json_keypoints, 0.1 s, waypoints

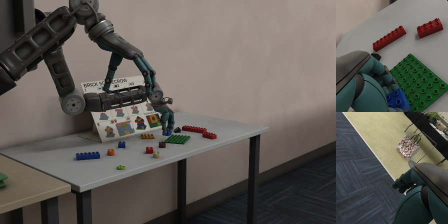R 563 -298 1137, 0 0 -100, 100 0 0, 96, tips 15 -12 123, 21 106 124, 4 106 125, -13 107 122. L 421 640 795, 0 -1 -100, -20 -98 1, 26, tips 15 -25 124, 24 -66 126, 6 -67 125, -10 -42 56. Base. Camera 936 -1368 1308, -24 95 -20, 97 25 0
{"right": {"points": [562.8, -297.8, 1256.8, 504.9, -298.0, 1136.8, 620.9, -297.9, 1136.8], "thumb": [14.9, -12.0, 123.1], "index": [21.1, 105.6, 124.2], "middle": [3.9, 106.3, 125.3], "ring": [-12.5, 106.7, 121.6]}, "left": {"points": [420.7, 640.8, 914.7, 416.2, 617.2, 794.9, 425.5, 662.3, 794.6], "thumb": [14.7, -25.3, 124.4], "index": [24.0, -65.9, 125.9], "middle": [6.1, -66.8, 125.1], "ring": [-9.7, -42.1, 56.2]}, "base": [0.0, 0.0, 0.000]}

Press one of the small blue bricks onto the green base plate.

{"right": {"points": [563.0, -297.9, 1256.6, 505.1, -298.0, 1136.6, 621.1, -297.9, 1136.6]}, "left": {"points": [445.0, 650.5, 900.7, 444.2, 634.2, 780.8, 445.9, 665.8, 780.7], "thumb": [17.4, -49.2, 117.2], "index": [22.1, -52.2, 121.9], "middle": [5.4, -56.4, 121.2], "ring": [-9.7, -41.8, 56.7]}, "base": [0.1, 0.2, 0.000]}
